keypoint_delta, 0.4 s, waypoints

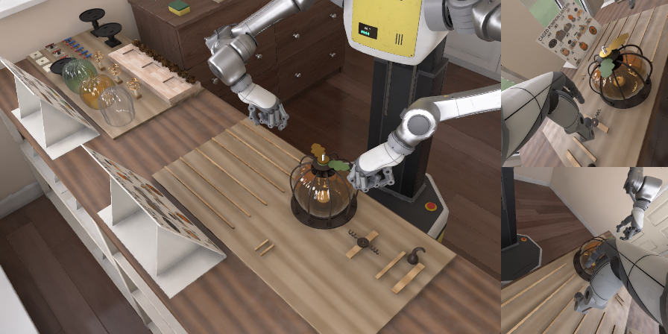R -38 926 1150, 1 100 3, 89 0 -46, 39, tips 13 13 129, 16 89 130, 7 47 80, -11 44 71. L 217 940 881, 6 100 -2, 99 -6 9, 20, tips 15 -25 123, 17 -75 123, 7 -47 80, -11 -43 71. Base. Camera 1903, -7 69 72, 99 10 0

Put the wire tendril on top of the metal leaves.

R500500500495500502503500498t500500500i500500500m500500500r500500500 L494575457489503523492500485t500499500i500500500m500500500r500500500 B500500500
